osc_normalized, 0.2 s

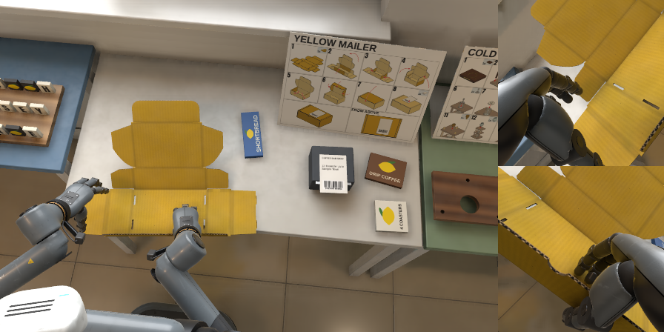R 394 -34 18, -1 7 -100, 98 20 0, 45, tips 17 14 123, 26 76 125, 6 74 123, -15 69 121. L 406 205 90, -1 0 -100, -97 23 0, 96, tips 17 12 122, 29 -106 123, 6 -106 124, -18 -106 121. Base. Camera 88 -239 1298, 37 3 -93, 10 -99 1

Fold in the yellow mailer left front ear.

[0.001, -0.002, 0.000, 0.047, 0.002, 0.004, 0.10, 0.000, 0.000, 0.000, 0.000, 0.000, 0.000, 0.000, 0.000, 0.000, 0.000, 0.000, 0.000, -0.119, -0.010, -0.091, -0.008, -0.073, 0.097, -0.63, 0.000, -0.037, -0.006, -0.012, 0.085, 0.000, 0.000, 0.068, -0.001, 0.004, 0.063, 0.001, 0.000, 0.000, 0.000]
